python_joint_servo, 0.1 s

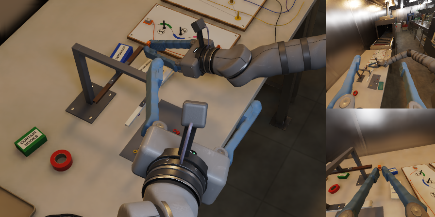R joints 77 54 -92 95 8 -34 -82, 770 -278 169, 95 19 -26, 20 -98 -1, 9. L joints 93 30 -22 129 -124 102 -9, 356 20 603, 47 -85 -25, -87 -39 -31, 124. Camera 80 360 1142, 44 -42 -79, -74 -68 -5
right.servo_j([1.340, 0.945, -1.613, 1.657, 0.146, -0.599, -1.432])
right.gripper.move(0.009)
left.servo_j([1.626, 0.518, -0.382, 2.250, -2.173, 1.776, -0.151])
left.gripper.move(0.124)

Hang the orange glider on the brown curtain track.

right.servo_j([1.351, 0.910, -1.628, 1.654, 0.152, -0.638, -1.409])
right.gripper.move(0.000)
left.servo_j([1.625, 0.518, -0.381, 2.250, -2.172, 1.776, -0.151])
